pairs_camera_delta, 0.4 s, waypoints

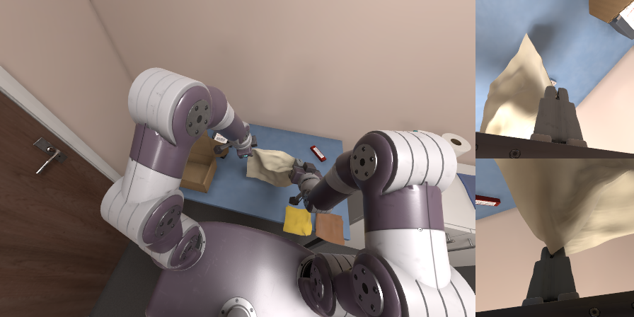R 234 18 701, 5 -45 89, -97 -22 -6, 2. L 40 -34 728, 20 20 96, -14 -96 23, 2. Base. Camera 1675, 0 -57 -82

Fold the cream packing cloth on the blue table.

R: position x=+1 y=-1 z=+1 grip=+1 | L: position x=+0 y=-1 z=+2 | base forward=+0 left=+0 turn_left=+0.0
